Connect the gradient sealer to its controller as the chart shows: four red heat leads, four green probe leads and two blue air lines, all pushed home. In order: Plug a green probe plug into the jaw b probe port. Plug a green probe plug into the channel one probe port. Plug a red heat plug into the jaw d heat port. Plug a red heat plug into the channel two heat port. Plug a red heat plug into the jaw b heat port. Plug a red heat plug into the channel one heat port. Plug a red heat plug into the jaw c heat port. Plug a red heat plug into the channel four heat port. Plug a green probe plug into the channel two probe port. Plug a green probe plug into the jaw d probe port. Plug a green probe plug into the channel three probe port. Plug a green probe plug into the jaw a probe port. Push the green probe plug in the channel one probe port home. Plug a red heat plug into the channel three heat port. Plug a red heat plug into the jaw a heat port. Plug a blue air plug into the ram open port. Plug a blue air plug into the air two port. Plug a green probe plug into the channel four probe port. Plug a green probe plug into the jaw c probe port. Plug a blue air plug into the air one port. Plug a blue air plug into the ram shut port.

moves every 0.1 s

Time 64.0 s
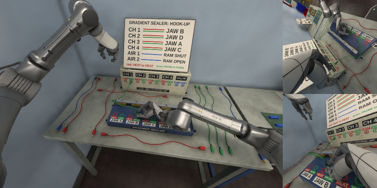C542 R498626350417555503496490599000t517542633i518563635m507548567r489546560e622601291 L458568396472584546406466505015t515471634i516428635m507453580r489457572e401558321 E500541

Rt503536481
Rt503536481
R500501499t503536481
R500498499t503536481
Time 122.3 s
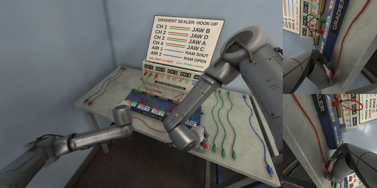C542 R579642314560576476537500593014t515529634i516572636m506547580r490543571e578532329 L467642365442576529456500410015t515471634i517428635m507453580r489457571e406617294 E500541

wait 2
Rt500503500i500495500 Lt500498500i499503500
Rt501505500i501493500 L500499498t501496500i500505500
Li500505500
Rt501504500i501493499 Lt501497501i501506500
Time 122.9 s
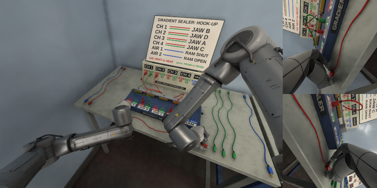C542 R579642314560576476537500593009t516532634i517568636m506547580r490543571e578532329 L467642364442577529455500410010t515468634i516431636m507453580r489457571e406617294 E500541

Rt501504500i501493499 Lt500497501i500505500
Rt500504500i500494500 Lt500497500i500505500
Rt500501500i500499500 Lt501495500i501506500
R500499498t501515495i502485494m500500499r500500498 L501498499t501494500i501506500
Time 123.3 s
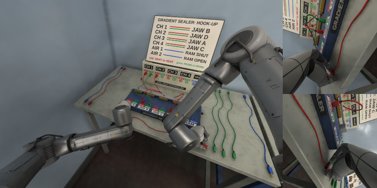C542 R578642314560577476537500593004t516535635i517563636m506547580r490543571e578532329 L467642364442577529455500410004t516465635i517436636m507453580r489457571e406617294 E500541

R499495499t503529488i505472486m501500496r500500497 L502493498t501492498i502508497
R497488500t503526489i505476488r500500497 L502487498t502478491i504522490m500500497r500499497
R494481500500501501500t501518494i503483493m500500497r500500497 L503480498501501500500t502475489i504524488r500500497
R491476499501502502500t501517494m500500497r500500497 L505473497502502500500t502481493i502518492m500500497r500500497
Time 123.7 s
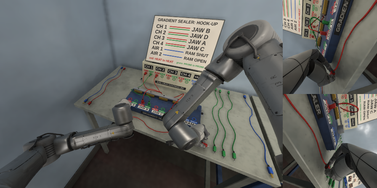C542 R577637314559577476538500593001t516537634i517561635m507547576r490543568e578527327 L468637364443577529455500411001t516463634i519439636m507453577r489456569e407616295 E500541

R486470498502503503500t501517494m500500497r500500497 L506464497503504499500t502482493m500500497r500500497
R481465498503504504500t501517494m500500497r500500497 L507458497504505498500t502482494m500500497r500500497e498485513
R476464497505506505500t502521492i504479491m500500497r500501497 L507456496506507498500t502482494m500500497r500500497
R474465496506507506500t502525489i504475488m500500497r500501497 L508455497507509498500t502480493i504520492m500500497r500499497
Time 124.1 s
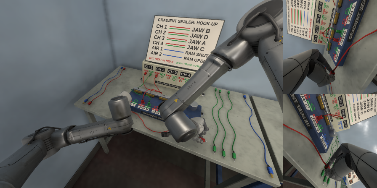C542 R570625314554581476542498591001t516537634i518561635m507548573r490544564e578515324 L471622363446576537449506414001t516463634i517439635m507452574r489456566e406611300 E500541

R473468496507508508500t503529487i502471485m500500497 L508457497508511498500t502480493m500500497r500499497
R472470496507509509500t503531485i498469482m500500497r499501498 L508459498509512497500t502481493i503519492m500500497r500499497
R473474496507509509500t504535483i503465479m500501497 L507464498510512497500t503478491i501522490m500500497e484486502
R475478496508509509500t505537481i506463478r500501499 L506469498510512497500t503474489i501526487m500500497r500499498e483487499
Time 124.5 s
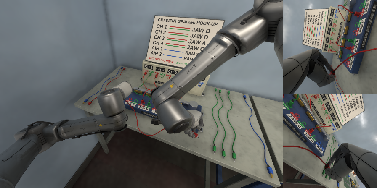C542 R556611313539590481555494583000t517538633i518561635m507548568r489545561e578505320 L476602363459571557434520427001t516463634i518439635m507452570r489455562e401605303 E500541

R477481496508509509500t505537481r500502499 L505474499509512497500t504470487i505529486m500499498e482490496
R478483496507509509500t505537481i507464478 L505477500509512496500t505466484i507532483m500499498r500498499
R480486497507509509500t505537481 L505480499510512496500t505463482i506536480
R481488497508509509500t505537481 L504482499510513497500t506461480i508537478
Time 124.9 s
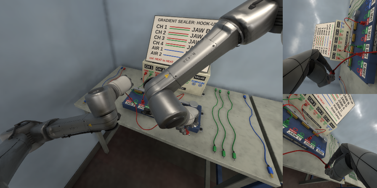C542 R546604312524596487567493574001t517538633i518561635m507549568r489547560e576500318 L479592364474564573424533444001t516462634i517439635m507451568r489453560e394601300 E500541

R482490497508509509500t505534484i507466481 L504485500510513497500t506462480
R483491498508509509500t503527489i505473487m500500499r500500499e495493497 L504487500510513496500t506462480
R485492498508509509500t502519493i503481492m500501498 L504490500510513496500t505462481
R486493497508509509500t502516494i503483493m500500499 L504492501510512497500t505462481
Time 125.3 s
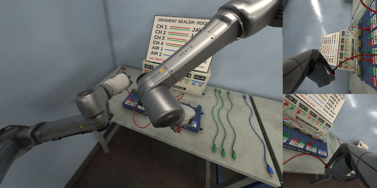C542 R538600312510599497577494563002t516537634i517561635m507549567r489547559e573497316 L481585365492553585417543465001t517462633i517439635m507451567r489453560e386601294 E500541

R487495498508509510500t502517494 L504493501510512497500t505462481
R487496499508509510500t502517494m500500501 L504495501510513496500t505462481
R487497499508509510500 L504497502510514496500t505462481
R488498498508509510500 L503498502510514496500t505462481
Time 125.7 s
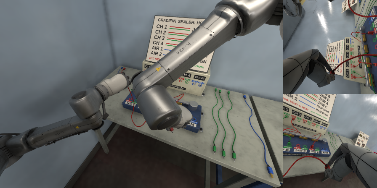C542 R531598312496599509586499552002t516537634i517561635m507549567r489547559e571496316 L483583366511540591415551488001t517462634i517439635m507451567r489453560e381603286 E500541

R493499498505506506500t502518494r500500501 L502499501507509497500t505462481
Rt502518494 Lt505462481
Rt502518494 Lt505465483i507535480
Rt502518494 Lt504472488i506528486m500500499r500500499
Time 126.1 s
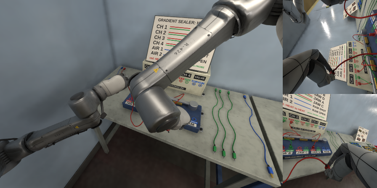C542 R529598312491599514588501547002t516537634i517561635m507549567r489547560e570496316 L484582367519534592416554498001t517462634i517439635m507451567r489453560e381606283 E500541

Rt502518494 Lt503480493i504520491
Rt502518494 Lt502483494i503518493
R501500499t502518494 L501499498t503482494
Rt502518494 Lt503482494m500500501
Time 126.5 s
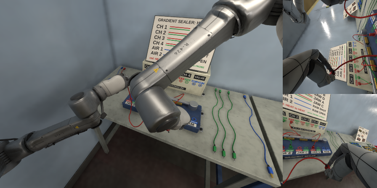C542 R529598312491599514588501547002t516536634i517561635m507549567r489547560e570496316 L484582366519534592416554498002t516463634i518439635m507451567r489453559e381606283 E500541

Rt502518494
Rt502518494
Rt502518494
Rt502518494
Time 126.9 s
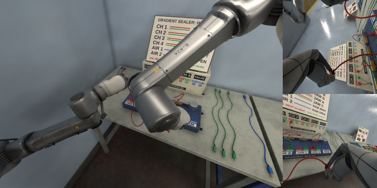C542 R529598312491599514588501547002t516536634i517561635m507549567r489547560e570496317 L484582366519534592416554498002t516463634i517439635m507451567r489453559e381606283 E500541

Rt502518494 B502501496
Rt502518494 B507505484
Rt502518494 B515510467
Rt502518494 B523515452
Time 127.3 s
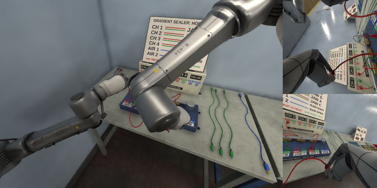C541 R529598313491599514588501547002t516536634i517561635m507549567r489547560e570497318 L484582367519534592416554498002t516463634i517439635m507451567r489453559e380606284 E500541

Rt502518494 L500501502 B528518442
Rt502518494 B530518438
Rt502518494 B529517441
Rt502518494 B524515449
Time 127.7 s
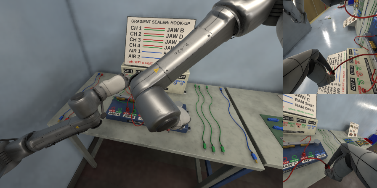C542 R529598312491599514588501547002t516536634i517561635m507549567r489547560e571496316 L484583366519534592416554498002t516463634i517439635m507451567r489453559e381606282 E500541

Rt502518494 B517511463
Rt502518494 B509506481
R501498496501500500500t502518494
R501499497t501518494
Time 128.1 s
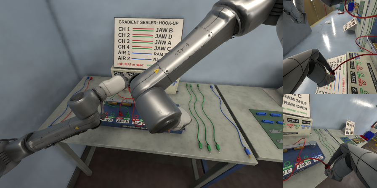C542 R529598311491599514588501547002t516536634i517561635m507549567r489547560e570496315 L484583366519534592416554498002t516463634i517439635m507451567r489453559e381606282 E500541

Rt501518494
Rt501518494
Rt501518494
Rt501518494
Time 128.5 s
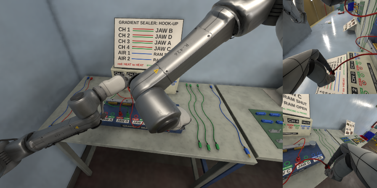C542 R529598312491599514588501547003t516536634i517561635m507549567r489547560e570496316 L484583366519534592416554498002t516463634i517439635m507451567r489453559e380606283 E500541

Rt501518494
Rt501518494
Rt501518494
Rt501518494
